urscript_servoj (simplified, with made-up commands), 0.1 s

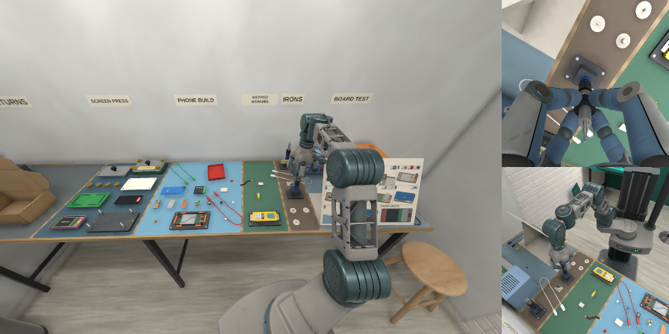R joints 81 -65 29 70 1 81 -74, 515 -289 968, 0 0 -100, 54 84 0, 19, tips 0 -19 156, 18 0 156, 0 19 157, -20 0 156. Torso joints 515. Camera 21 134 1498, 73 -26 -63, -33 -94 0
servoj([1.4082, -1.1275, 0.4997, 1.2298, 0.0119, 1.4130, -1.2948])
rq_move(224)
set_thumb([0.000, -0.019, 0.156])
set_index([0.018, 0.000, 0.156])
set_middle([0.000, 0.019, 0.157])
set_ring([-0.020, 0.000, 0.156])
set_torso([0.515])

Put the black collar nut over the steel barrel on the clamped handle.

servoj([1.4127, -1.1321, 0.5041, 1.2409, 0.0107, 1.3976, -1.2934])
rq_move(248)
set_thumb([0.000, -0.006, 0.149])
set_index([-0.003, 0.000, 0.144])
set_middle([0.000, -0.003, 0.144])
set_ring([0.001, 0.000, 0.144])
